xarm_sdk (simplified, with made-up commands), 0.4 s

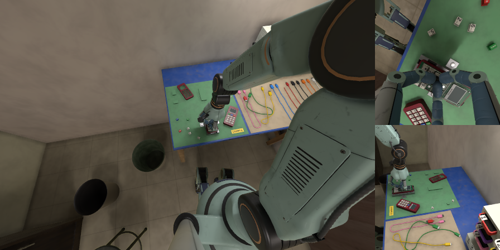R 305 115 33, -16 7 -98, 96 23 -14, 7, tips 0 -12 133, 11 6 133, -9 5 133. Base. Camera 35 213 619, 41 2 -91, 5 -100 0
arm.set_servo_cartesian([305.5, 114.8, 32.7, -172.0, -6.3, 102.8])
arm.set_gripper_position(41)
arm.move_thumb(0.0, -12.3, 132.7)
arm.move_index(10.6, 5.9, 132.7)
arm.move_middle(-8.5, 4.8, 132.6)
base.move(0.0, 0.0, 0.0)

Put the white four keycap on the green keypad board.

arm.set_servo_cartesian([305.9, 114.5, 32.5, -172.0, -6.2, 102.9])
arm.set_gripper_position(45)
arm.move_thumb(0.0, -13.3, 132.7)
arm.move_index(11.6, 6.8, 132.7)
arm.move_middle(-9.5, 5.9, 132.6)
base.move(-0.1, 0.0, 0.0)
